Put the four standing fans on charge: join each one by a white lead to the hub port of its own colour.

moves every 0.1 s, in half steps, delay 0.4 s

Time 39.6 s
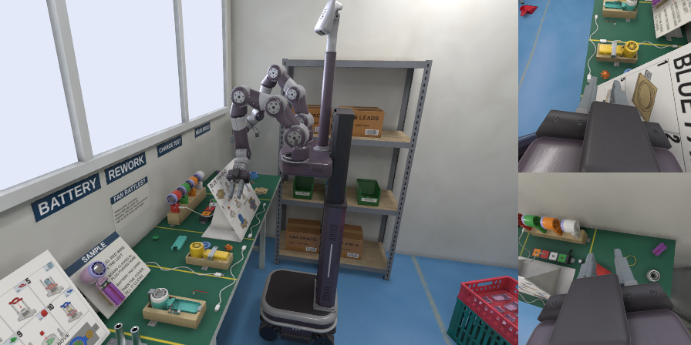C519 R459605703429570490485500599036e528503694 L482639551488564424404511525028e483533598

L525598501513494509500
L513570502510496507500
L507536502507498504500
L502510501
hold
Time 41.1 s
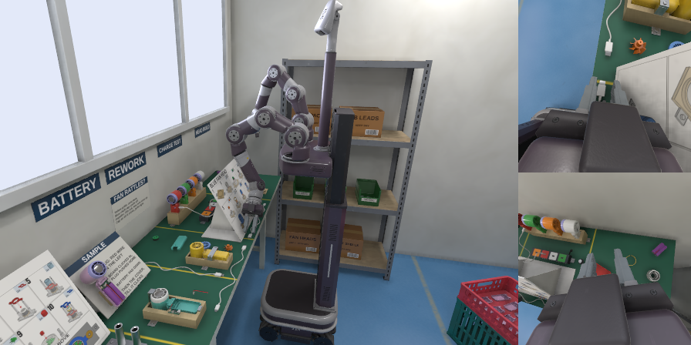C519 R459605703429570490485500599036e528503694 L495676550487572432402500520028e479571596

L502510499
L502510499
L502508499
L502498499
hold
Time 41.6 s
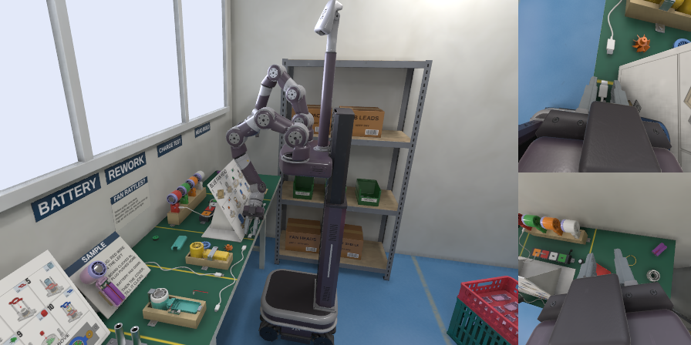C519 R459605703429570490485500599036e528503694 L495679549486572432402500520028e479574594

hold
hold
hold
hold
hold
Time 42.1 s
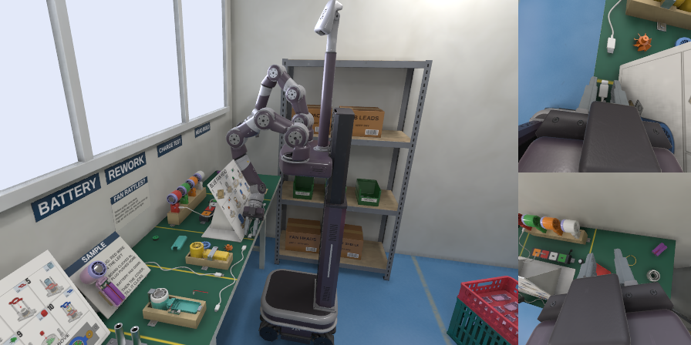C519 R459605703429570490485500599036e528503694 L495680549486572433402500521028e479574594

L501498502498498501500
L501498504
L501500504
L503500503500500500472
L503500503
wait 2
